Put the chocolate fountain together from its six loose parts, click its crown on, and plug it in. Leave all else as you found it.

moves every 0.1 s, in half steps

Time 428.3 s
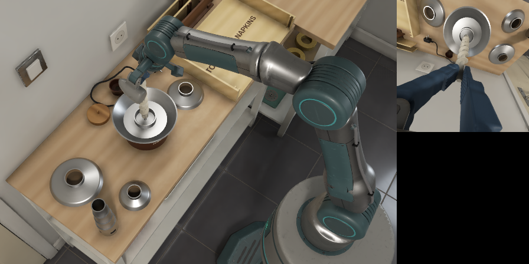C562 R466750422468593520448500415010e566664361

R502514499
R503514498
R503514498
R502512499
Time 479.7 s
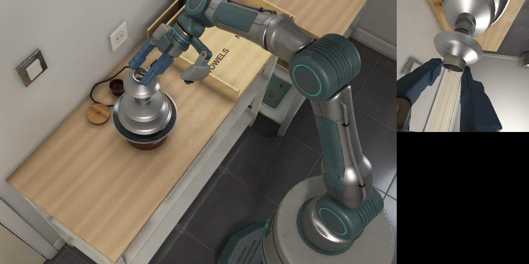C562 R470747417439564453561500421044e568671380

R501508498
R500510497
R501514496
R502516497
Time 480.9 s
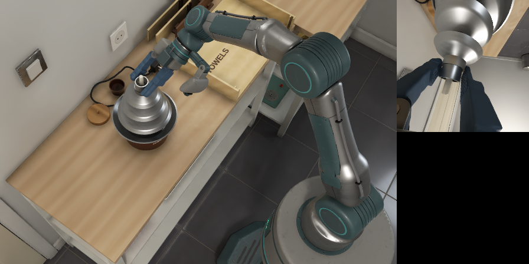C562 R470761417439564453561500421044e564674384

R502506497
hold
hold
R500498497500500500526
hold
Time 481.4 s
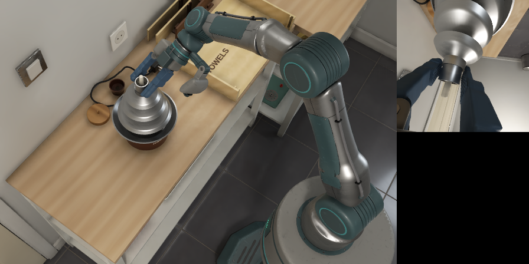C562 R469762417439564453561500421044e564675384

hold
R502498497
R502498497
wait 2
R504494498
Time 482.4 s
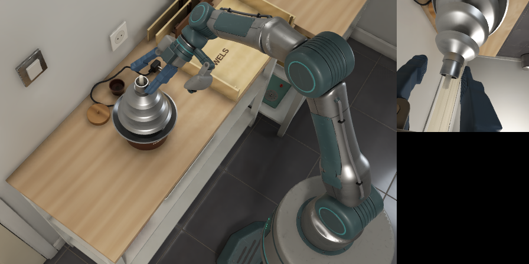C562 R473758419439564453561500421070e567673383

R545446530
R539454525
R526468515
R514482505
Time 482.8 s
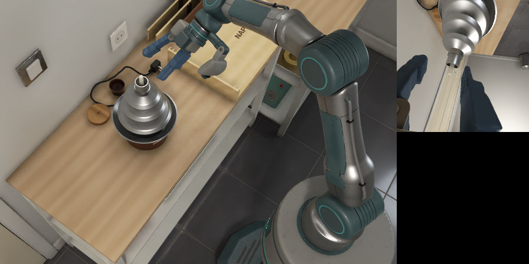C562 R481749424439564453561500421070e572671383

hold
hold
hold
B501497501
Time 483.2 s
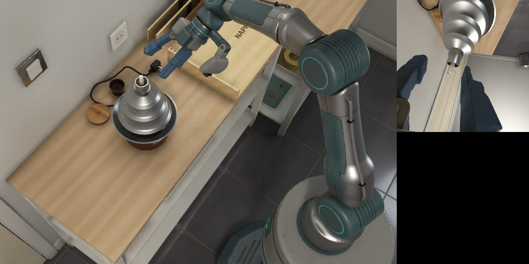C562 R482748425439564453561500421070e572671383

B504489503
B509477506
B515466508
B519456511
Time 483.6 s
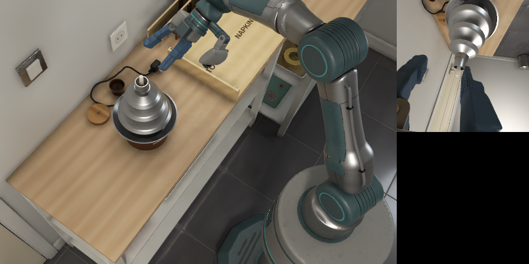C562 R481748434440564452563500422070e573671392

B522448513
R503496500 B524443514
B525441515
B524442515
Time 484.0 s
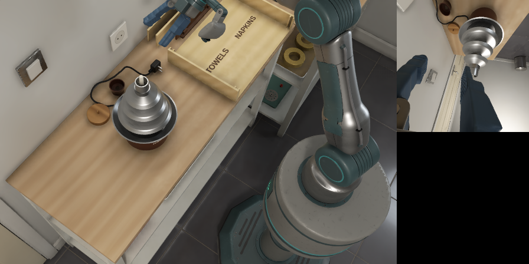C562 R480748455442564449566500425070e573671416

B523445514
B521450512
B518458510
B513468508
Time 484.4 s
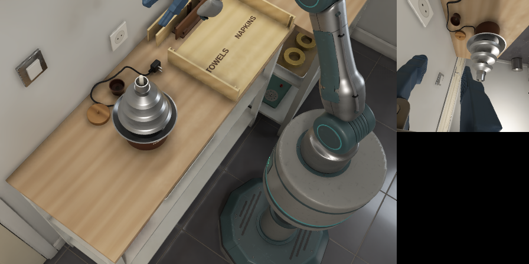C562 R478748472444564447569500427070e573670437

B508480505
hold
hold
hold
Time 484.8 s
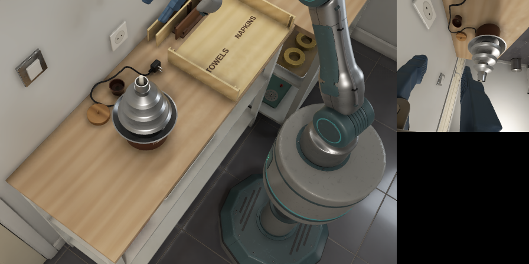C562 R478748474445564447569500428070e572670442

hold
hold
hold
hold
hold
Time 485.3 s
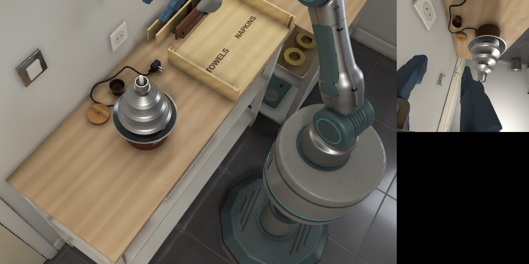C562 R478748474445564447569500428070e572671442

R496512496507494498497
R489528492516484498497
R477550489525474497500
R472566487534468496500
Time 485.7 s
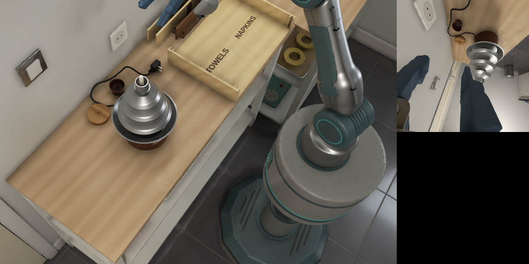C562 R475754473451570448577506436067e568673443

R469576486539462495500
R467580485543458494500
R466582486545458495500
R464582486545458495500
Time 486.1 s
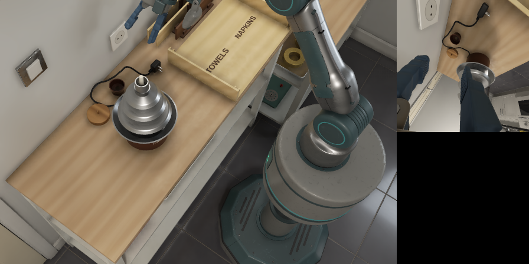C562 R468772471468586460592518466067e557679442

R465582488544458495500
R465580487544458495500
R464580488544458494500
R463580490544458496500
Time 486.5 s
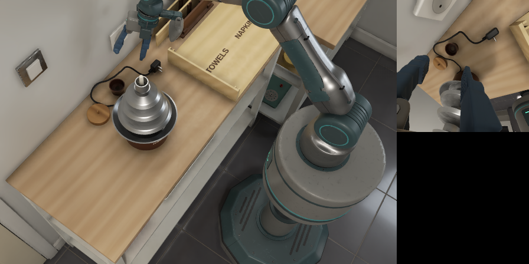C562 R460790469482597481598519503067e545686437

R464580491544458495500
R465578490545458495500
R465574491544460497500
R467566492538464497500
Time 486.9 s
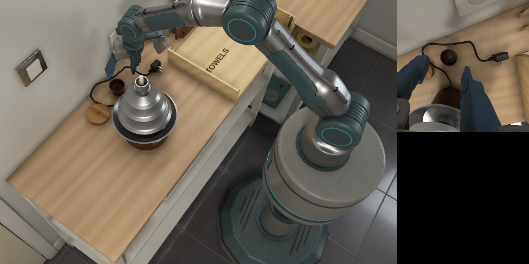C562 R451808467488599508592508538067e535694431

R474550494529472498500
R484534497521482499500
R495516497511492501500
hold
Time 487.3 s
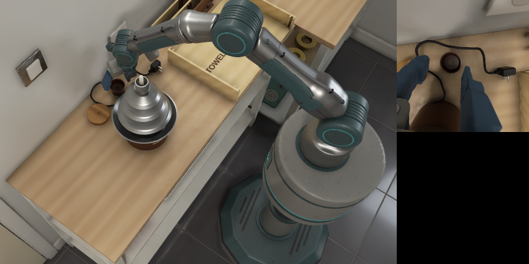C562 R447816466487597522585500552067e530699427

R502496501502500501500
hold
R503498499
hold
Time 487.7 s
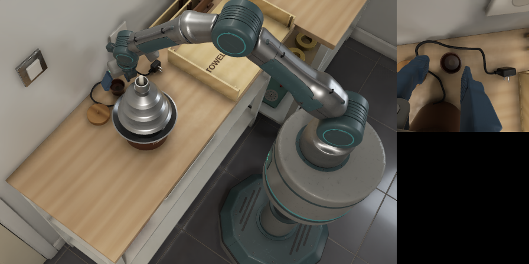C562 R447816466487597522585500552067e530699427

hold
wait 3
R503498502
hold
R503498502
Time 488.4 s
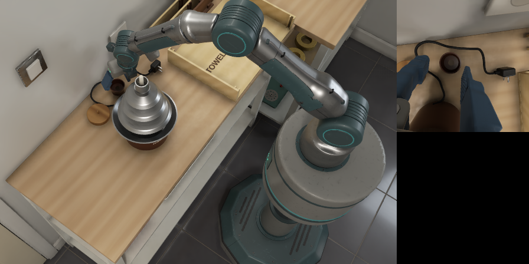C562 R447816467487597522585500552067e530699427

hold
hold
R501506503
R498518503
R494530506
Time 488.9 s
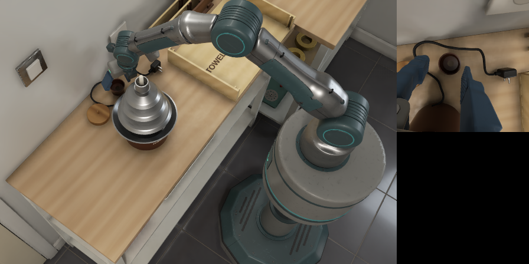C562 R447818467487597522585500552067e529700427

R491536506
R493534507
R496528507
R497518505
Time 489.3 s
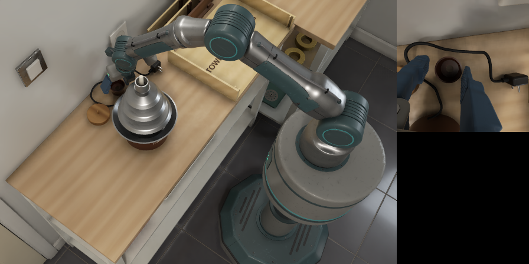C562 R445826469487597522585500552067e526706429

R499510502
hold
hold
hold
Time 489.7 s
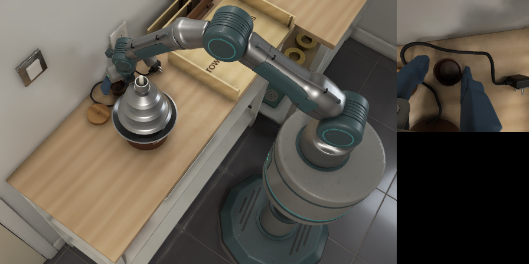C562 R444827469487597522585500552067e525707429

R503498499500500500460
R502498501500500500460
R502498501500500500460
R503498499500500500490
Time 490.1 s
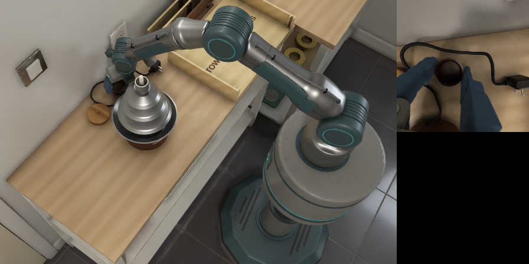C562 R444827469487597522585500552053e525708429

R503498499500500500490
R503498499500500500490
R503492499
R503484499
R501466498
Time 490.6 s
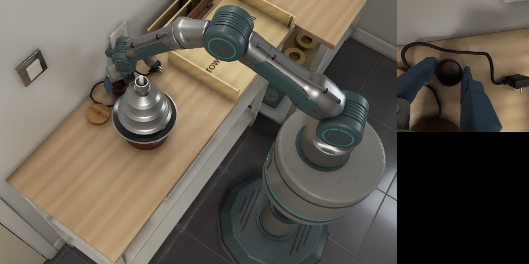C562 R444826469487597522585500552053e525707429

R503444495
R509420489
R514406481
R517398473500502500500
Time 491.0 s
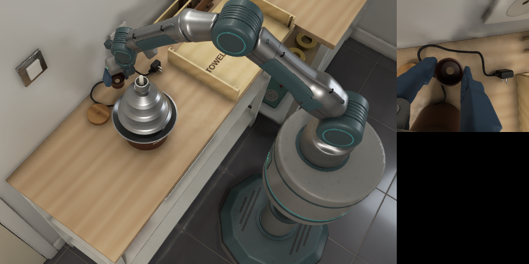C562 R446811467486596522585500552053e531697426

R522396464
R524396461498504499500
R527396460498504499500
R526398460
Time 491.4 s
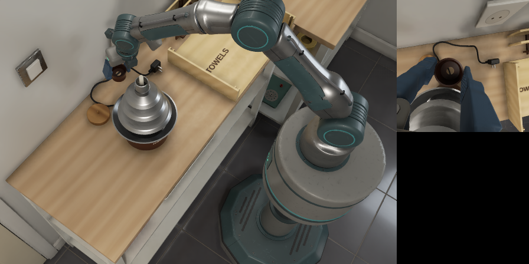C562 R450789459487596523586500550053e541683420

R527398458500504500500
R527398458
R528398456498504499500
R529400457498504499500
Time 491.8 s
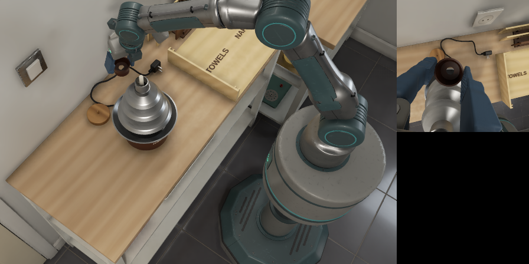C562 R456768450487596523588501548053e552673414

R530400455
R533404452500504500500
R538410450
R546424447498504499500
